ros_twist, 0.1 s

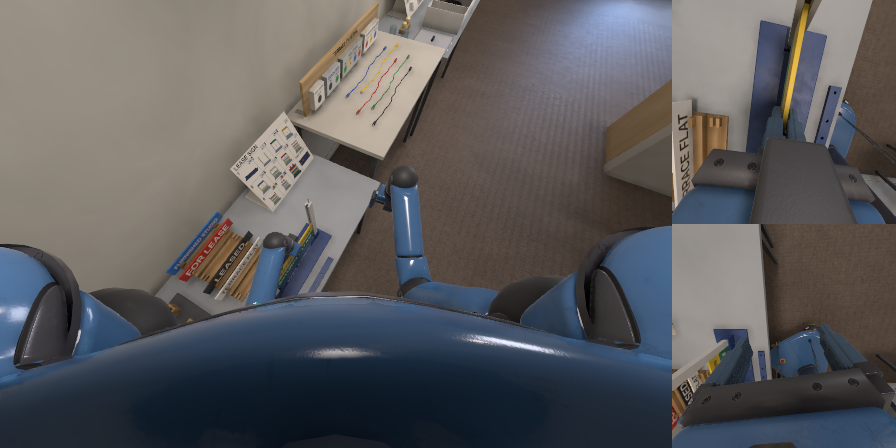R 502 -198 314, 14 2 -99, -35 -93 -7, 94. L 413 155 149, 27 -15 -95, -50 -87 0, 9. Base. Camera 91 -2 1049, 43 -1 -90, -3 -100 0

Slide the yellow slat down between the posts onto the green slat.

right_twist: {linear: {x: 0.000, y: 0.000, z: 0.000}, angular: {x: 0.00, y: 0.00, z: 0.00}}
right_gripper: {position: 0.094}
left_twist: {linear: {x: 0.000, y: 0.000, z: 0.000}, angular: {x: 0.00, y: 0.00, z: 0.00}}
left_gripper: {position: 0.036}
cmd_vel: {linear: {x: 0.000, y: 0.000}, angular: {z: 0.00}}
